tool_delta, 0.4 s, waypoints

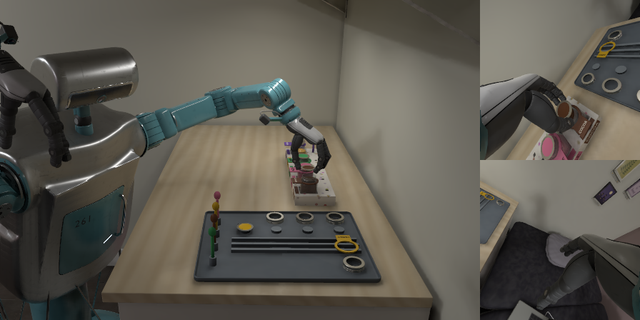R -292 206 591, 0 100 0, 88 0 -48, 96, tips 15 -12 123, 21 106 124, 4 106 125. L 190 459 1152, 2 100 -1, -93 2 38, 37, tips 15 -19 124, 24 -71 125, 7 -73 125. Base. Camera 566, 0 36 93, 100 0 0

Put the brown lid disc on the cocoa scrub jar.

R500500500 L491498514500499503497t500498500i500502501m500500500
